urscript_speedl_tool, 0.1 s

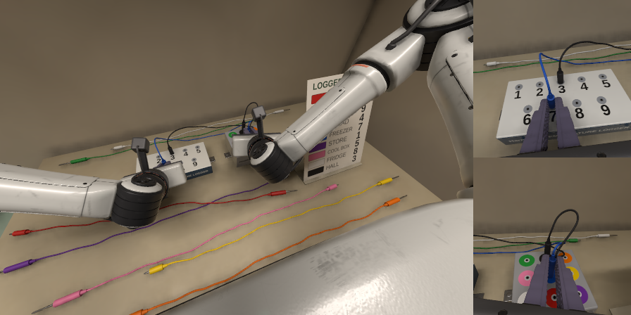R 40 354 418, -9 46 88, 100 3 9, 12. L -221 395 304, -26 62 74, 94 -2 35, 12. Base. Camera 1304, 0 76 65, 100 0 0

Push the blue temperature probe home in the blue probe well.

speedl(in_tool([-0.013, -0.001, 0.007, 0.00, 0.00, 0.00]), a=5) # right
rq_move(254) # right
speedl(in_tool([0.000, 0.000, 0.000, 0.00, 0.00, 0.00]), a=5) # left
rq_move(255) # left
set_base([0.000, 0.000, 0.00])
